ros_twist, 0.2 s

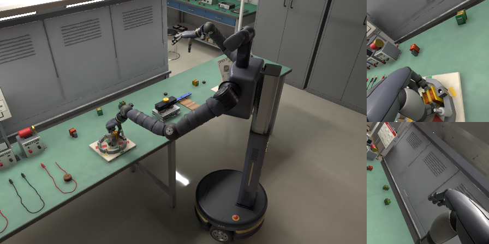R 500 -221 1245, 43 0 -90, 87 27 41, 96, tips 15 -12 123, 21 106 124, 4 106 125, -13 107 122, -28 104 102. L 720 316 847, 0 0 -100, -99 -13 0, 14, tips 15 -27 124, 15 -66 125, 6 -45 62, -10 -43 56, -22 -42 51. Base. Camera -210 1504 1997, 30 -75 -59, -93 -38 1

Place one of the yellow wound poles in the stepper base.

right_twist: {linear: {x: 0.000, y: 0.000, z: 0.000}, angular: {x: 0.00, y: 0.00, z: 0.00}}
right_gripper: {position: 0.096}
right_thumb: {thumb_x: 0.000, thumb_y: 0.000, thumb_z: 0.000}
right_index: {index_x: 0.000, index_y: 0.000, index_z: 0.000}
right_middle: {middle_x: 0.000, middle_y: 0.000, middle_z: 0.000}
right_ring: {ring_x: 0.000, ring_y: 0.000, ring_z: 0.000}
right_little: {little_x: 0.000, little_y: 0.000, little_z: 0.000}
left_twist: {linear: {x: -0.003, y: -0.003, z: -0.041}, angular: {x: 0.00, y: 0.00, z: 0.00}}
left_gripper: {position: 0.000}
left_thumb: {thumb_x: 0.000, thumb_y: 0.000, thumb_z: 0.000}
left_index: {index_x: 0.000, index_y: 0.000, index_z: 0.000}
left_middle: {middle_x: 0.000, middle_y: 0.000, middle_z: 0.000}
left_ring: {ring_x: 0.000, ring_y: 0.000, ring_z: 0.000}
left_little: {little_x: 0.000, little_y: 0.000, little_z: 0.000}
cmd_vel: {linear: {x: 0.000, y: 0.000}, angular: {z: 0.00}}
